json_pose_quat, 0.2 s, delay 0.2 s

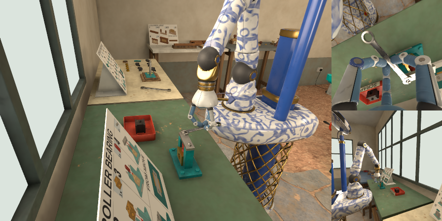R 333 202 105, 0 9 -100, 82 58 6, 7, tips 0 -9 133, 18 8 133, -6 2 133. Base. Camera 623 802 508, -21 -86 -46, -97 22 2
{"arm": {"position": [0.333, 0.202, 0.105], "rotation": [0.020, -0.458, -0.888, -0.042], "gripper": 0.007, "thumb": [0.000, -0.009, 0.133], "index": [0.018, 0.008, 0.133], "middle": [-0.006, 0.002, 0.133]}, "base": [0.000, 0.000, 0.000]}

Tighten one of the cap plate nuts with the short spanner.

{"arm": {"position": [0.328, 0.219, 0.105], "rotation": [0.019, -0.510, -0.859, -0.045], "gripper": 0.000, "thumb": [0.000, -0.005, 0.130], "index": [0.011, 0.006, 0.130], "middle": [-0.001, 0.001, 0.129]}}
